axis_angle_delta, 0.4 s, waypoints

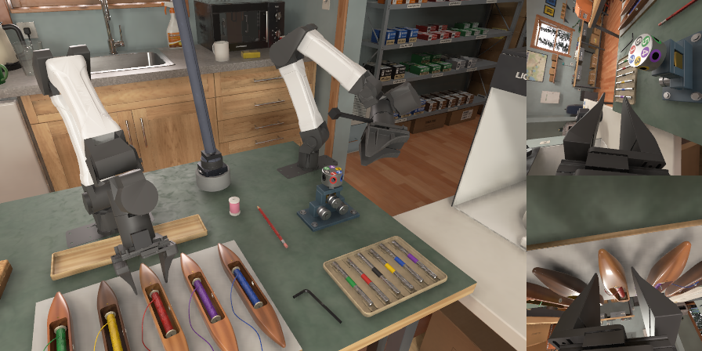R 315 -266 24, 50 0 -87, -1 100 0, 55. L 322 266 158, 70 -62 -35, -37 11 -92, 30. Camera 840 -315 546, -75 43 -51, 50 86 -1

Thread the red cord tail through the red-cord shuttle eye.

right rotation: 1.00 0.00 -0.03 0.3; gripper: 2.9
left position: 0.0 0.0 0.0
